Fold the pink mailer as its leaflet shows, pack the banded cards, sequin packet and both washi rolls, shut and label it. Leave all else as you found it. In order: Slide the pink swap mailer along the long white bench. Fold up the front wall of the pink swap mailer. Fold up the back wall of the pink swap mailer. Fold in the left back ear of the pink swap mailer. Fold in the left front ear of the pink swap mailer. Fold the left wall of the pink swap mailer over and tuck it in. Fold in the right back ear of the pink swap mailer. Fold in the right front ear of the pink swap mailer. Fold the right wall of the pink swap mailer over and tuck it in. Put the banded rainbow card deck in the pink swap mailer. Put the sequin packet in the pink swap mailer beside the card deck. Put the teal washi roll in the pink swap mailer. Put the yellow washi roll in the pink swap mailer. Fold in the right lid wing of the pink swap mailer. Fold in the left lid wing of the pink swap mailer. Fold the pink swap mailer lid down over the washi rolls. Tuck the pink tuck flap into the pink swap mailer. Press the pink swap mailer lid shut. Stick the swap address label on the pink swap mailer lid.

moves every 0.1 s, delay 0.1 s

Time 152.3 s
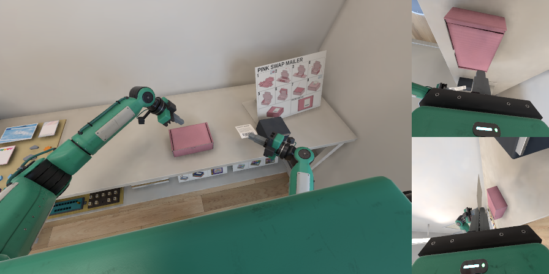C555 R542657366420514559504598483000e563657244 L473655381555582513477500597000e392614296 E488555

R447500503e471500502
R448500503
R447499503
R447499503499499499500
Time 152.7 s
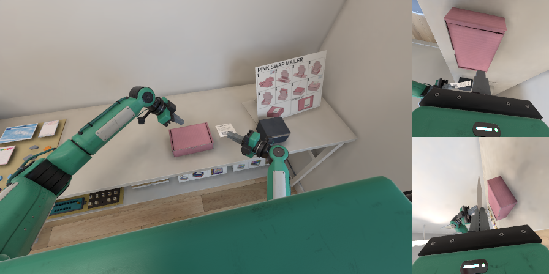C555 R519658368420514558504598482000e550656244 L473655381556582513477500597000e392614296 E488555

R448500502e487498503
R447500503499500500500e499500504
R451502502499500500500e500501506 L503501500
R459505502e498500507 L515511502500499500500
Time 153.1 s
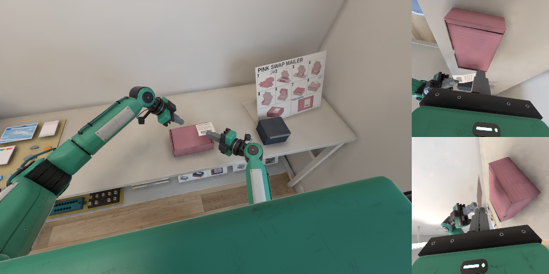C555 R497658369420516557505598480000e547656245 L473655381556582513477500597000e393614296 E488555

R469510501e505501508 L526522505
R484518500e509502506 L530527505
R497522500 L525524505
R501520500 L515521502
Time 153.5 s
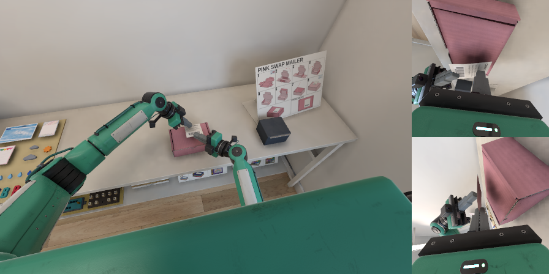C555 R488665370419516557505598480000e549656247 L484666384555582513476500597000e403617298 E488555

R500515500 L506518500
R500508499 L500515498
R500503499 L500511499
hold
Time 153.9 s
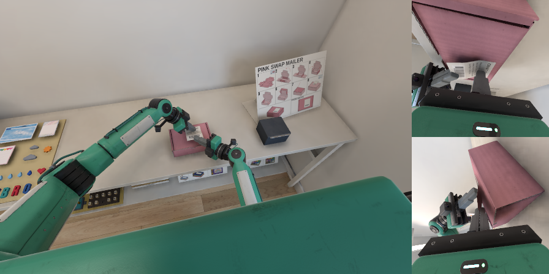C555 R488670371420516557505598480000e549656247 L485672384556582514476500597000e406620298 E488555

hold
hold
R500499499500500500514 L500504499
hold
